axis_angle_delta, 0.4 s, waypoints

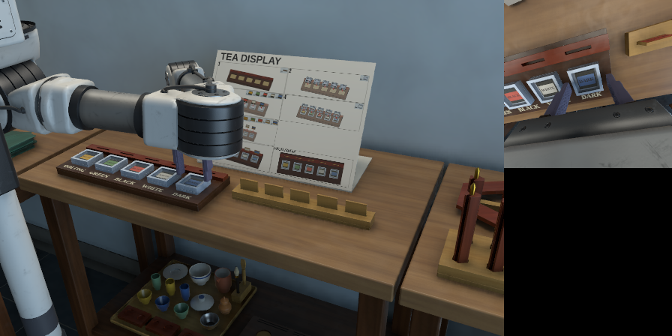R 571 -70 862, 0 0 -100, 13 -99 0, 66. Base. Camera -128 -781 1377, 70 54 -46, 59 -80 -4

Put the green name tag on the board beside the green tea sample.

position: 1.9 -7.1 3.2; rotation: 0.00 0.00 -1.00 18.9
base: 0.0 0.0 0.0
